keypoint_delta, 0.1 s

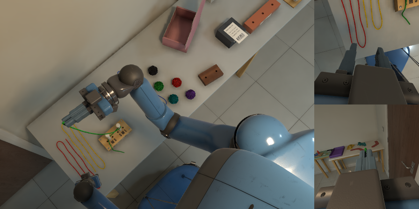R -253 847 219, -79 -1 -62, -62 0 79, 2. L -293 1398 92, -9 96 26, 94 0 34, 42. Base. Camera 2366, 0 95 30, 100 0 0

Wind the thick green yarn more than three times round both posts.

R490505500497501504502501497 L500500500 B500500500
